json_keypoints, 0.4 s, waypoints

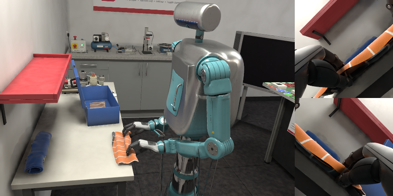R 332 -104 14, 71 6 -71, 70 5 71, 10, tips 15 47 125, 21 72 125, 4 72 125. L 327 73 12, 71 -2 -71, -71 2 -71, 11, tips 15 -45 125, 21 -72 126, 4 -71 125. Base. Camera 476 1156 768, -17 -91 -37, -98 16 6
{"right": {"points": [247.0, -110.6, 98.6, 321.1, -104.8, 3.1, 342.4, -103.3, 24.6], "thumb": [15.1, 46.6, 124.8], "index": [20.9, 72.0, 125.2], "middle": [4.3, 71.8, 125.1]}, "left": {"points": [242.4, 75.7, 96.7, 316.4, 73.1, 1.0, 338.4, 72.5, 23.1], "thumb": [15.4, -45.3, 125.1], "index": [20.9, -72.1, 125.7], "middle": [4.0, -70.8, 125.5]}, "base": [0.0, 0.0, 0.000]}

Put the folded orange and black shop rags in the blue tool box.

{"right": {"points": [247.0, -110.6, 98.5, 323.4, -104.6, 5.4, 340.1, -103.5, 22.2], "thumb": [15.2, 46.9, 124.8], "index": [20.9, 65.7, 125.2], "middle": [4.3, 63.9, 125.2]}, "left": {"points": [242.4, 75.7, 96.7, 320.3, 73.0, 4.9, 334.4, 72.6, 19.1], "thumb": [15.3, -47.7, 125.0], "index": [20.9, -61.7, 125.2], "middle": [4.0, -62.4, 124.7]}}
